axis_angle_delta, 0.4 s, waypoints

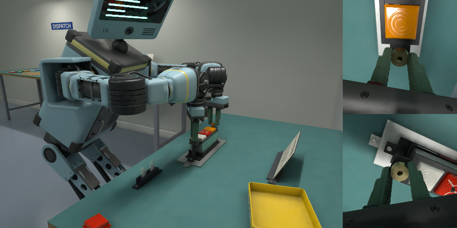R 496 -128 100, 0 -1 -100, -37 93 -1, 25. L 544 60 100, 0 0 -100, -91 42 0, 25. Base. Camera 669 -997 442, -28 92 -28, 96 29 0

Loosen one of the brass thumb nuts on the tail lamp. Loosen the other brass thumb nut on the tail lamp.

right position: 0.0 0.0 0.0; rotation: 0.00 0.02 1.00 33.1; gripper: 1.9
left position: 0.0 0.0 0.0; rotation: 0.00 -0.02 1.00 33.3; gripper: 1.9
base: 0.0 0.0 0.0
